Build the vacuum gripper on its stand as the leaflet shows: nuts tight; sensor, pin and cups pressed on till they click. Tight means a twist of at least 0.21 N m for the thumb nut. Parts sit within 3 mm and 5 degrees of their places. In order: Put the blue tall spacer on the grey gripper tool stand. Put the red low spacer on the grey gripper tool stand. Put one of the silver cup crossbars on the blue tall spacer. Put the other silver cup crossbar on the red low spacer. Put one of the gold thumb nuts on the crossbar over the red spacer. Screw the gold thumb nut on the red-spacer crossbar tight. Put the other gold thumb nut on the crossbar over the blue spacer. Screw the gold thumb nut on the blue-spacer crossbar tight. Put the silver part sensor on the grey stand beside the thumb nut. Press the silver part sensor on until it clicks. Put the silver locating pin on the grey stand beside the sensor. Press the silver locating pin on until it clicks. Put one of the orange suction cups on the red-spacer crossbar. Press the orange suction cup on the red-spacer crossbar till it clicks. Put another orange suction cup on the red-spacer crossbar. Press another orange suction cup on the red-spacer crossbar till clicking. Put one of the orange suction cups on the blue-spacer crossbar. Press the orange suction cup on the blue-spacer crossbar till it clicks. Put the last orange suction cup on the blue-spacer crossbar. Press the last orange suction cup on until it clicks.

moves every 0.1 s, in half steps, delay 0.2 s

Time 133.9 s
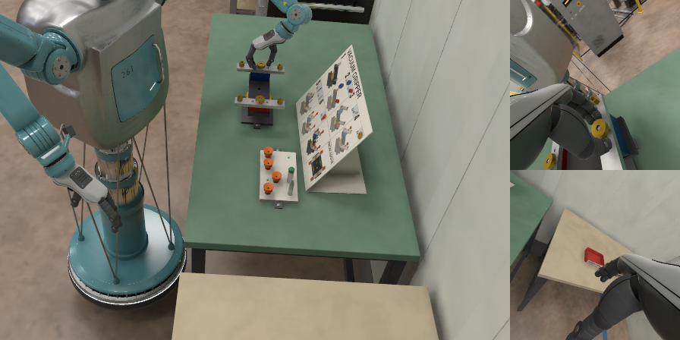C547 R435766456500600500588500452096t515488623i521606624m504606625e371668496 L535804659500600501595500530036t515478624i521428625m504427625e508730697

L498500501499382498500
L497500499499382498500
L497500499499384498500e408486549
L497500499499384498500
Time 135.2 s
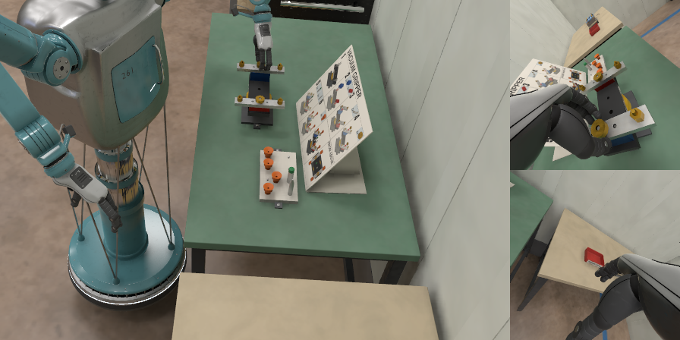C547 R435766456500600500588500452096t515488623i521606624m504606625e371669497 L534804659500600500469500595034t515477624i521429626m504428625e476724717

L501500502500508500500t502475491i499516494m500506497
L502500499500518500500t503474490i499518494m500508497
L503500501501556502500t501481494i499515496m500507498
L503500501502594499500t501480493i499515495
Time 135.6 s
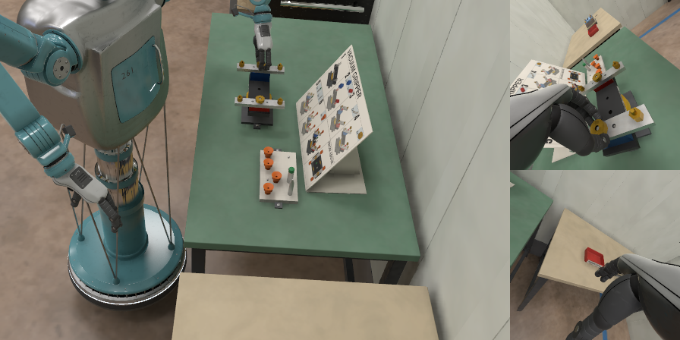C547 R435766456500600500588500452096t515488623i521606624m504606625e371669497 L534805659500600500472500596023t516471624i521433625m504433624e477724716

L504500500500614500500t501478492i500517494m501508497
L504500500500618500500t501474490i500519493m501508497
L503500498500618500500e589514446
L503500498500618500500i498518494
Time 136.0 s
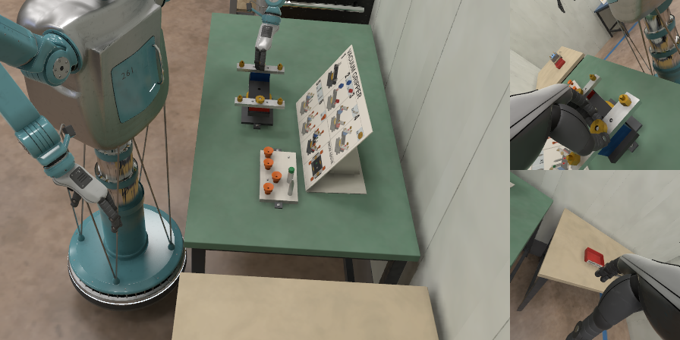C547 R435766456500600500588500452096t515488623i521606624m504606625e371669497 L534805659500600500528500596022t516470624i521434625m504434624e488728712

L502500496502620499500i498517494
L502500496503620501500e560504444
L501500495503618501500
L501498495501618502500
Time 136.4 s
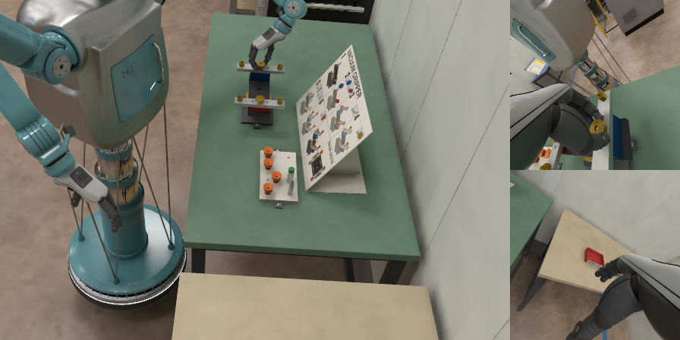C547 R435766456500600500588500452096t515488623i521606624m504606625e371668496 L535805659501600499591500542021t516470624i522435625m504434624e504730700

L500500496500620500500
L500500496500620500500
L497500495502618499500e509494488
L497500495502618499500
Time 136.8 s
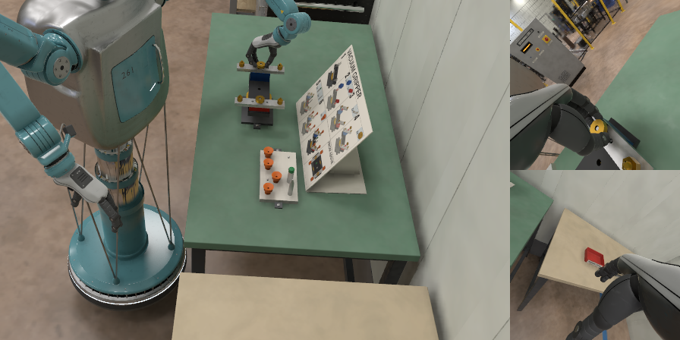C547 R435766456500600500588500452096t515488623i521606624m504606625e371669496 L536805659500600499591500459021t517470624i522435625m504434624e512731692

L496500498501618502500
L496500498501618502500
L495500499500618500500
L496500500500620500500
